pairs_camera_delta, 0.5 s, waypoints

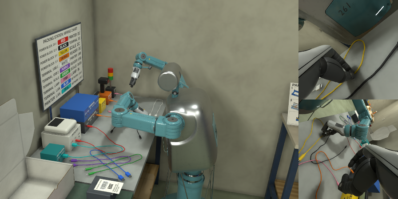R -121 -92 2166, -29 86 42, -20 38 -90, 12, tips 18 28 106, 17 66 108, 6 43 74. L -47 170 2029, -5 87 48, -100 -1 -7, 0, tips 13 -42 124, 17 -51 125, 7 -45 63. Base. Camera 974, 4 -92 -40

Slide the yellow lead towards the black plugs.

R: position x=+0 y=+0 z=+0 thumb thumb_x=+0 thumb_y=+0 thumb_z=+0 index index_x=+0 index_y=+0 index_z=+0 middle middle_x=+0 middle_y=+0 middle_z=+0 | L: position x=-10 y=+21 z=-43 rotation rx=-0.4 ry=+0.1 rz=-0.1 thumb thumb_x=+3 thumb_y=-14 thumb_z=-5 index index_x=+2 index_y=+15 index_z=-6 middle middle_x=+0 middle_y=+0 middle_z=+0
